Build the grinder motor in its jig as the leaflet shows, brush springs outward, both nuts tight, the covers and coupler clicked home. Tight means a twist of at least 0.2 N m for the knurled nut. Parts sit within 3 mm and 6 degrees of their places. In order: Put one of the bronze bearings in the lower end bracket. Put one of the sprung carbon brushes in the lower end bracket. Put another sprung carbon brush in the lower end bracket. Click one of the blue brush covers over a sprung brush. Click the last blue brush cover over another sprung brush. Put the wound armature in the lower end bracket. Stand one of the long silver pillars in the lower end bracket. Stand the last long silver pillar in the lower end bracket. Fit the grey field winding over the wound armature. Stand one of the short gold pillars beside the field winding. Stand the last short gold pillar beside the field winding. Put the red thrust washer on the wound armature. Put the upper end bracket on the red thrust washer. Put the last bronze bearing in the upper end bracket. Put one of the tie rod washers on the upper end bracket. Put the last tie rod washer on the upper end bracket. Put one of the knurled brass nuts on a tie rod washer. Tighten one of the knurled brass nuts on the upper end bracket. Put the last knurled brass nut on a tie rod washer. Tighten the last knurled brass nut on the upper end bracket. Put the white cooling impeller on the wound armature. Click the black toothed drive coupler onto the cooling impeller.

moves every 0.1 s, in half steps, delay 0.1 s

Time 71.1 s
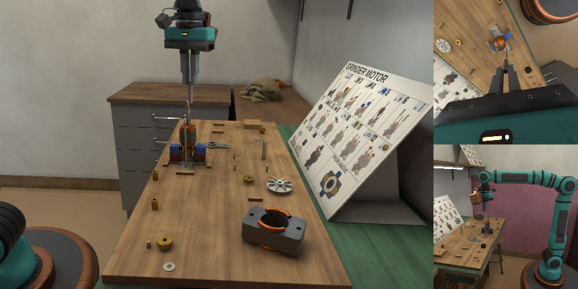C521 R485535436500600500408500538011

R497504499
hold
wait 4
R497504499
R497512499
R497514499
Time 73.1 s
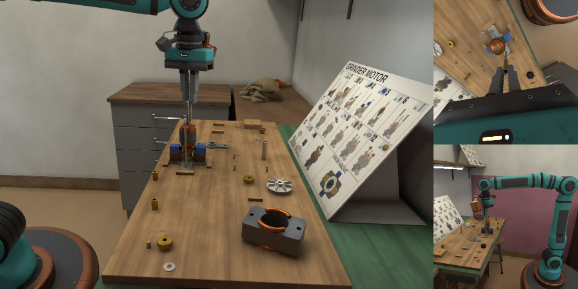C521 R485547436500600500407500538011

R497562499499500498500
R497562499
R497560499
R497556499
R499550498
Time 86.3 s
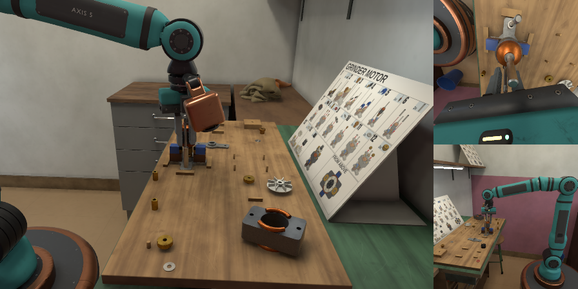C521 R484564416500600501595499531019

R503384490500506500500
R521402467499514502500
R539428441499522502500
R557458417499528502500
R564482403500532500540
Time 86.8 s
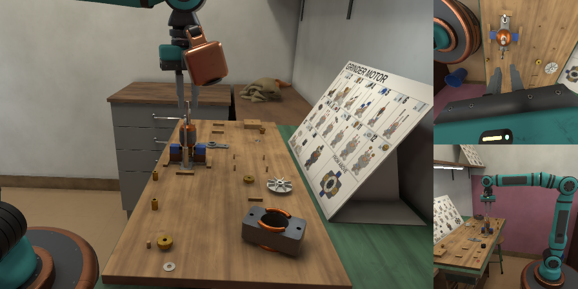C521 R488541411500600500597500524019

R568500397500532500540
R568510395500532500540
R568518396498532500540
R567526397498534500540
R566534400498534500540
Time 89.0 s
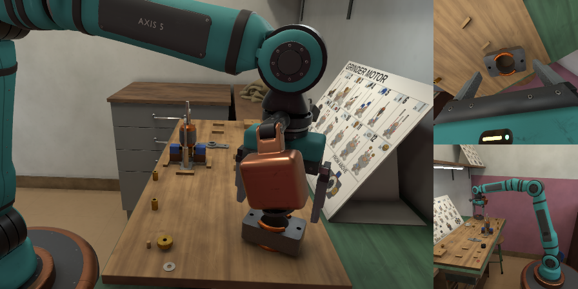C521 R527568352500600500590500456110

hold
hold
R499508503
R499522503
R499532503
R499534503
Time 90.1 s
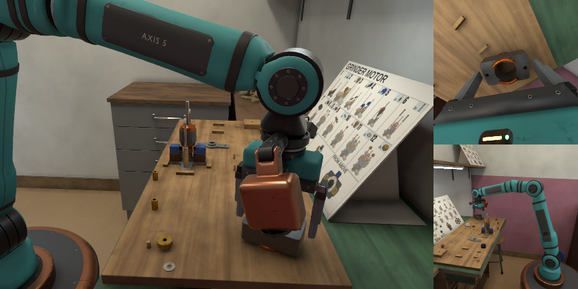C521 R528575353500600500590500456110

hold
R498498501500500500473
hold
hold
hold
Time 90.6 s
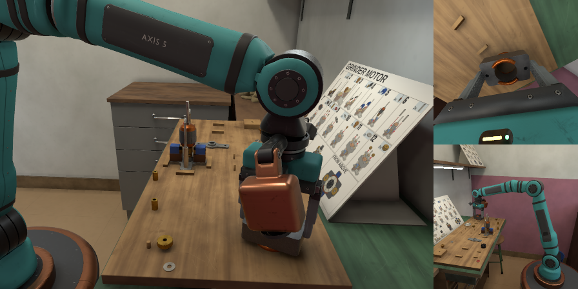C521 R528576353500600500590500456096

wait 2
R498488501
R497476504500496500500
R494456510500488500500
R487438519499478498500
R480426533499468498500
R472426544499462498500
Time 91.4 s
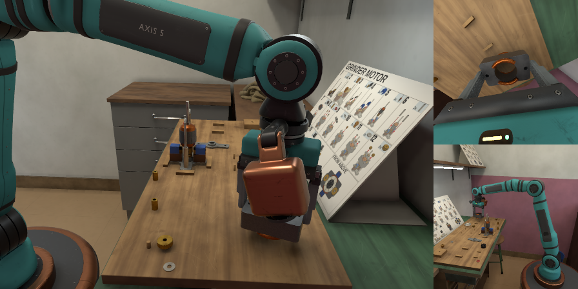C521 R526569355500600500594500465096

R470432553500458500500
R467442555500456500500
R467446556500456500500
R465450555500456500500
R466450558500458500500
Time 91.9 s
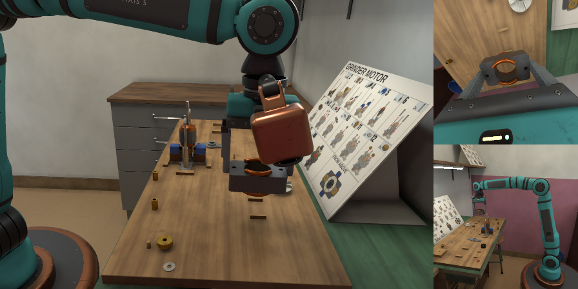C521 R520556366500600500600500497096

R466454558500458500500
R466456558500456500500
R464458557500456500500
R463458558500456500500
R464460560502458501500
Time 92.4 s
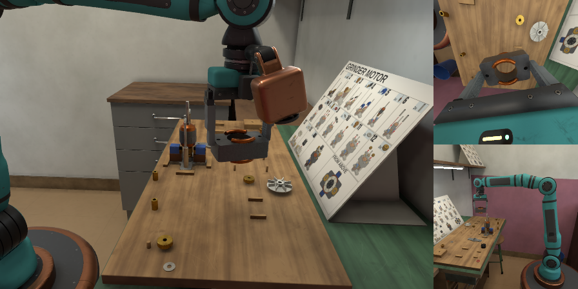C521 R512548379500600499595500531096

R463462559503456499500
R465464559501456498500
R463464557500456500500
R463464559500458500500
R464466560500458500500
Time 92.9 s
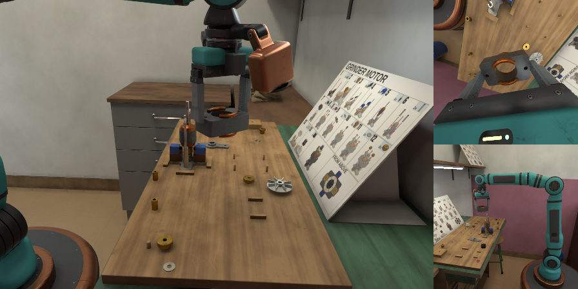C521 R504541392500600500579500561096

R464466559501456498500
R463468559500456500500
R463470558500456500500
R463472560500458500500
R463472559502458499500
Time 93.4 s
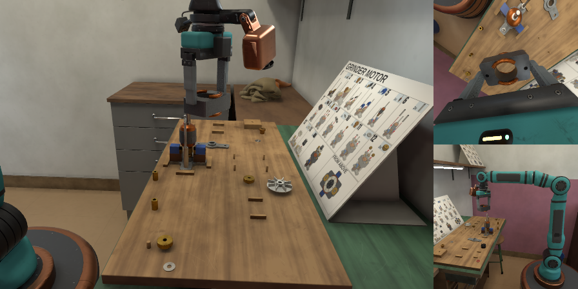C521 R497535406500600499554500584096

R463474559502456499500
R463474559500456500500
R463480561501458502500
R463484559501460502500
R468494552502464499500
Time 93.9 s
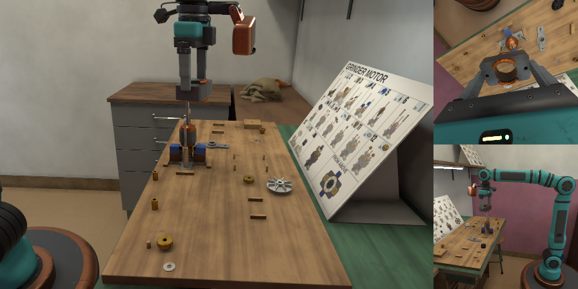C521 R489531419500600500522500597096

R473504540502468500500
R483512525502480500500
R491514511500490500500
R496510502
hold
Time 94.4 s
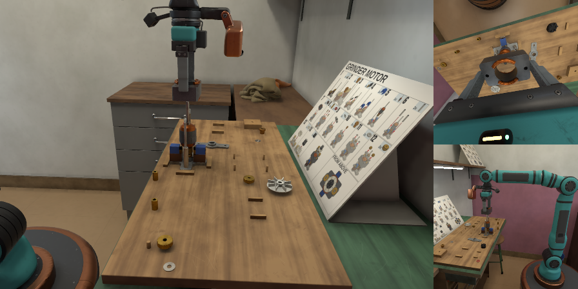C521 R485534426500600500504500600096

hold
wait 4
R498494496
hold
hold
R496492500
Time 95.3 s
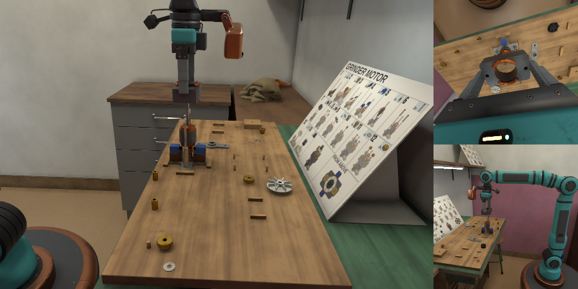C521 R485535426500600500504500600096

hold
hold
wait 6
R498504498
R498516498
R498528498500498502500
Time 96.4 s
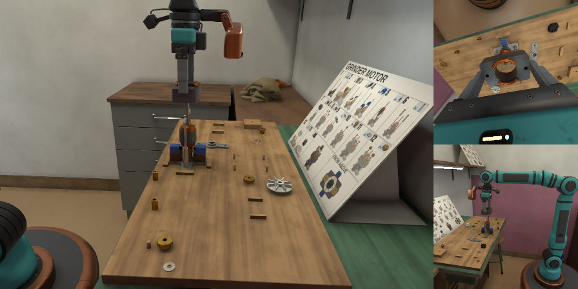C521 R485535426500600500504500600096

R496532500
R496530500
R496524500
R496516500
R498508500
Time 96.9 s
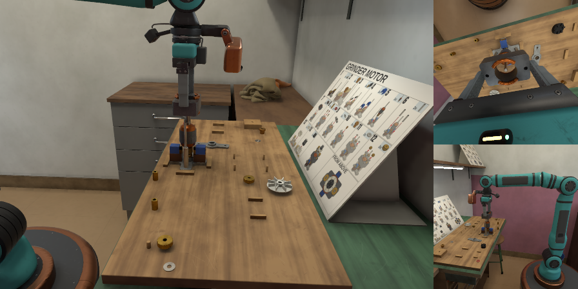C521 R484543426499600500503500600096

hold
hold
hold
R498504498
R498518498
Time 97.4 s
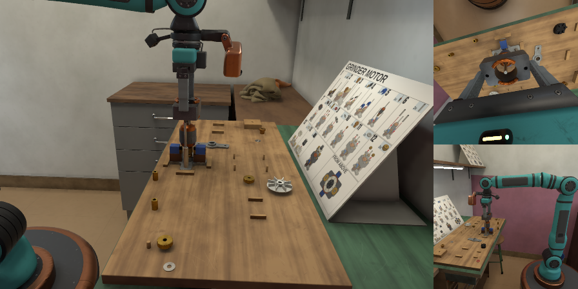C521 R484545426499600500503500600096

R498536498
R498546500
R498550500
R496548500
R496540498
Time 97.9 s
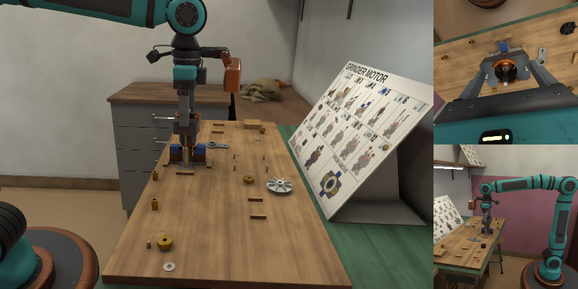C521 R485555426499600500504500600096

R496532498
R498520500
R498510500
hold
R498496498
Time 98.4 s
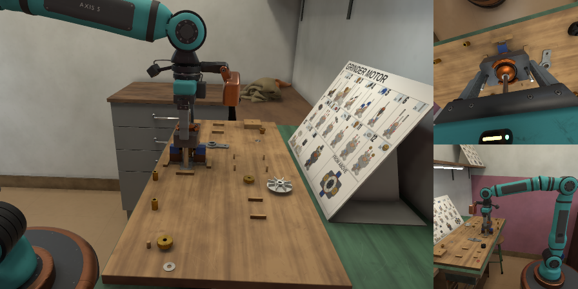C521 R484562426499600500503500600096

hold
hold
R498498500500500500510
R498498500500500500507
hold
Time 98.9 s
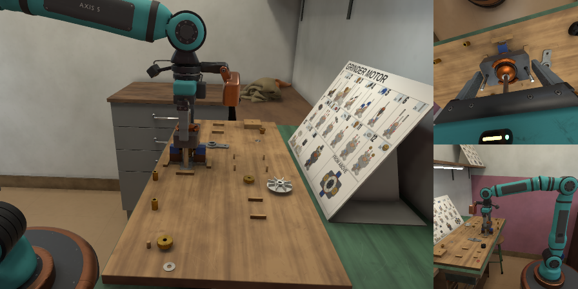C521 R484562426499600500503500600106

hold
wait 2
R498484500
R498464500
R498428500
R496402496
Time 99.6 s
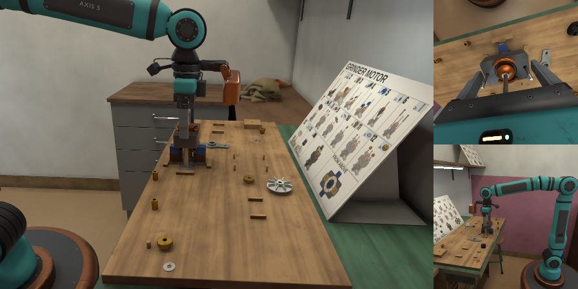C521 R484560426499600500503500600103

R495388484
R491392466
R486424436
R479462409500500500460
R476508391500500500460
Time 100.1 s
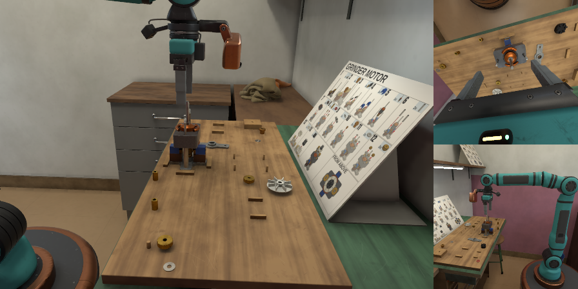C521 R483538421499600500503500600103

R474536387500500500460
R474558391500500500460
R476568395500500500467
R476578399
R478584403498500498500
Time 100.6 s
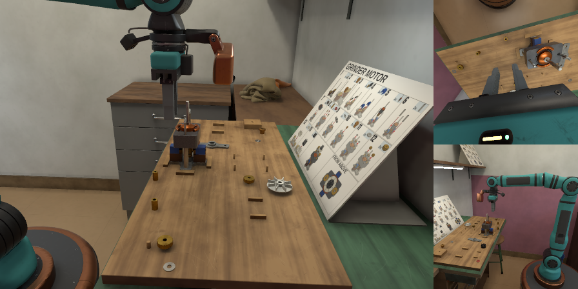C521 R478546397499600501503499600027

R479588409
R481590417
R484584431
R488576448
R491556468
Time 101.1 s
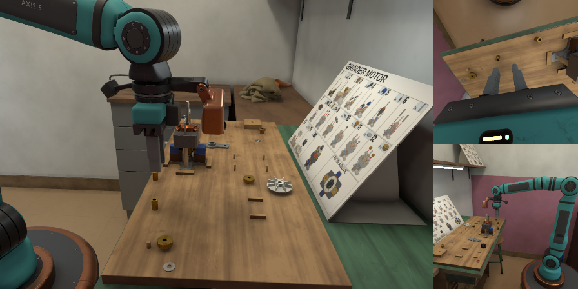C521 R474565377500600501504499600027

R493538484
R496518496
R498508500
hold
hold
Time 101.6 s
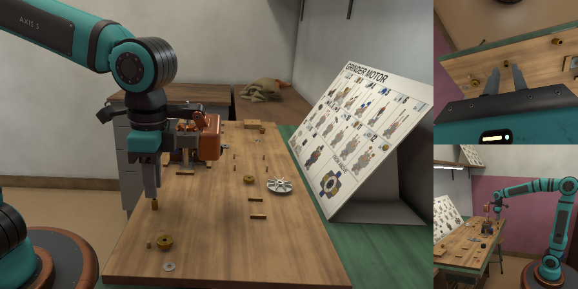C521 R473573373500600500503500600027

hold
hold
hold
R498498502
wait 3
R500508502
R502518502
R500528502
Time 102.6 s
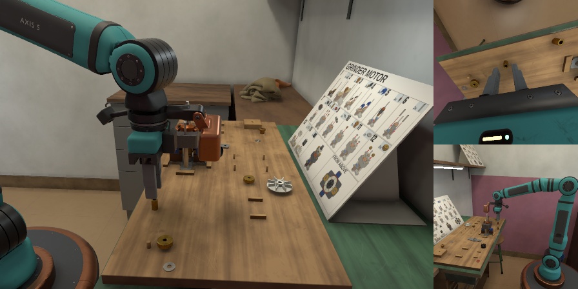C521 R474574373500600500503500600027

R500530502
R498524500
R498516500
R498508500
hold
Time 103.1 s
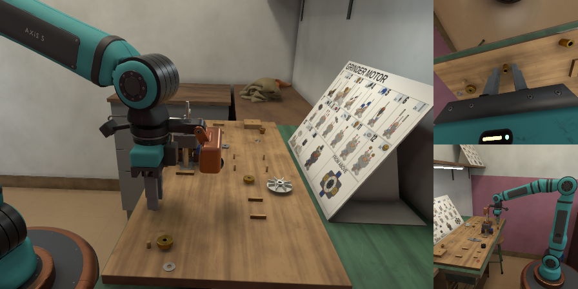C521 R474580373500600500503500600027

hold
R498498500500500500473
hold
hold
hold
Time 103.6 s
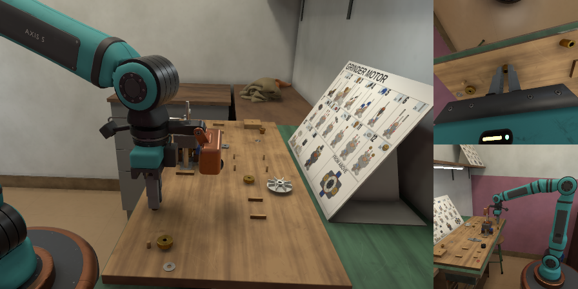C521 R474581373500600500503500600011

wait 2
R500484504
R500466508
R505442528
R510424550
R516414569
R519414581
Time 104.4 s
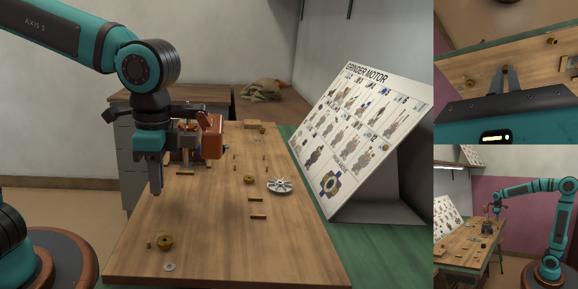C521 R475572377500600500503500600011

R521416589
R521420593
R523424597
R523428597
R521434593
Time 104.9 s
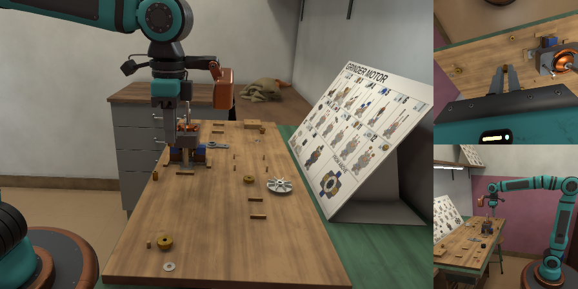C521 R480554397500600500503500600011

R519444583
R514462568
R512478552
R507496530
R502510512
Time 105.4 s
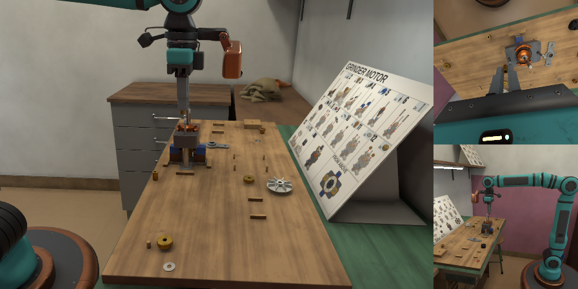C521 R484543414500600500503500600011

hold
hold
hold
R498498500
hold
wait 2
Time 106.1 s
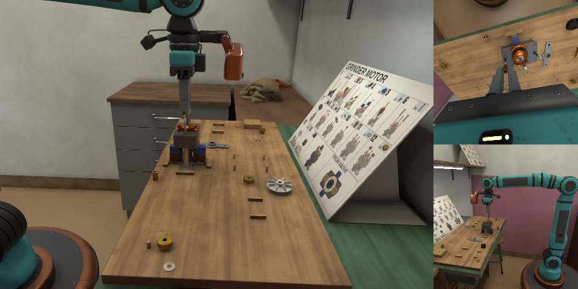C521 R485545416500600500503500600011

hold
hold
hold
hold
R496498498
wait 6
R498504500
R500510500500502500500
R500514500
R500510500
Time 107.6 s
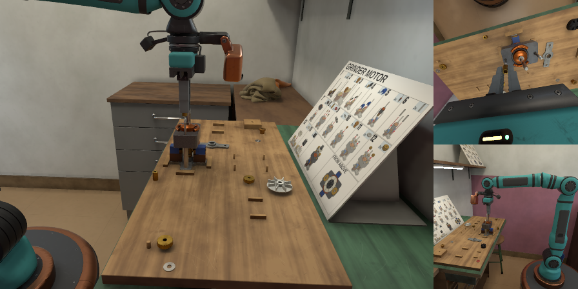C521 R484546416500600500504500600011

R498504500
hold
hold
R498514500
R498530500
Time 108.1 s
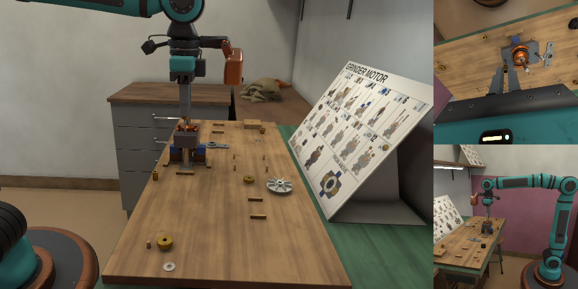C521 R485548416500600500504500600011

R498542500
R498540500
R498532500
R496522500
hold
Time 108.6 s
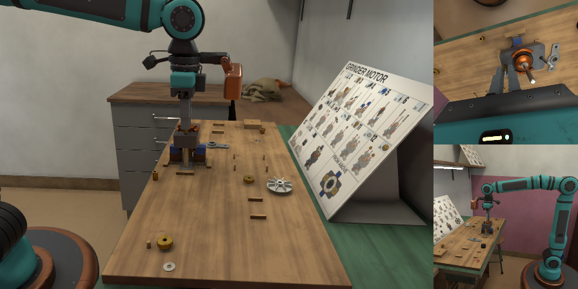C521 R485556416500600500504500600011

hold
hold
R498498500500500500510
R498498500500500500508
hold
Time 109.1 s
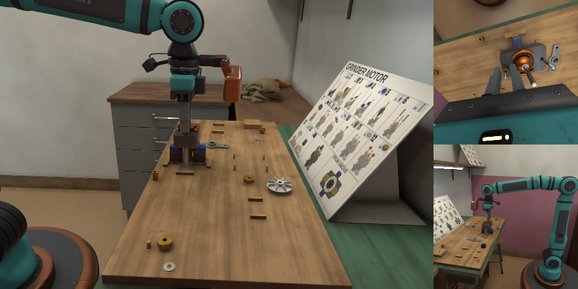C521 R485557416500600500504500600021

hold
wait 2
R498482498
R498462498
R498438500
R498424500500502500500
